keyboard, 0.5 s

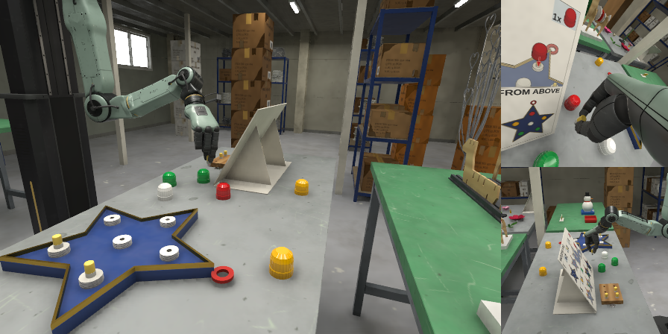R -129 218 850, 0 100 1, 45 1 -89, 1, tips 20 43 148, 22 71 150, 8 54 76, -14 51 67. Base. Camera 330, 1 28 96, 100 -3 0

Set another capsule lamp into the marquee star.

> a10 s122 x1
